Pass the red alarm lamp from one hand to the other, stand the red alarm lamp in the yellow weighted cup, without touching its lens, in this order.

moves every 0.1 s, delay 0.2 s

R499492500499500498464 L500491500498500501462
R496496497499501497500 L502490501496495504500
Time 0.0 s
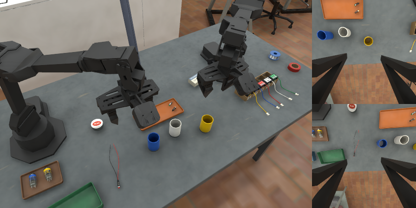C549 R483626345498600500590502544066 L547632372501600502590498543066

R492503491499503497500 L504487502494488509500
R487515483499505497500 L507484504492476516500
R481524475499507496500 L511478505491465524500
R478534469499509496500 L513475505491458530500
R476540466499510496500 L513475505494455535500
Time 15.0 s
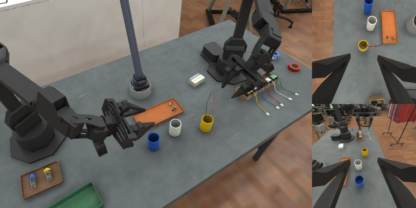C549 R496630347580545540544501410053 L564644385461590481457500590053

hold
hold
hold
hold
hold
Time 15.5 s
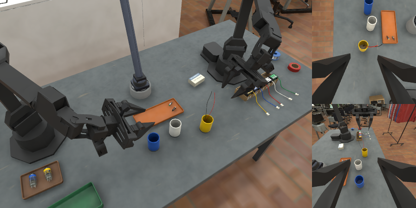C549 R496630347580545540544501410053 L564644385461590481457500590053

hold
hold
hold
hold
hold
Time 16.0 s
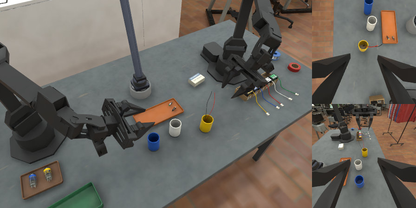C549 R496630347580545540544501410053 L564644385461590481457500590053

done
